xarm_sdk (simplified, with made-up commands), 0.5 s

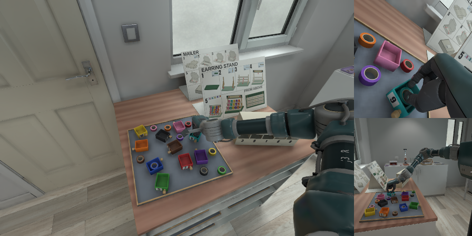R 581 -321 856, 24 -5 -97, 95 -20 24, 1, tips 15 35 124, 16 58 125, 7 44 65, -10 41 58, -22 40 52. Base. Head -23 42. Camera 130 -37 1428, 68 -28 -67, -39 -92 0
arm.set_servo_cartesian([581.5, -320.9, 856.1, 166.1, -0.1, 78.4])
arm.set_gripper_position(12)
arm.move_thumb(14.7, 34.8, 124.2)
arm.move_index(16.2, 58.4, 125.3)
arm.move_middle(6.7, 43.9, 64.5)
arm.move_ring(-9.9, 41.4, 57.6)
arm.move_little(-21.7, 39.9, 52.3)
base.move(0.0, 0.0, 0.0)
head.move(-22.7, 42.3)

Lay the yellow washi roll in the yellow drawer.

arm.set_servo_cartesian([581.6, -321.5, 887.0, 166.1, -0.1, 78.4])
arm.set_gripper_position(37)
arm.move_thumb(14.8, 33.6, 124.2)
arm.move_index(15.6, 61.3, 125.3)
arm.move_middle(6.8, 42.7, 69.9)
arm.move_ring(-9.9, 41.0, 62.6)
arm.move_little(-21.3, 38.9, 57.4)
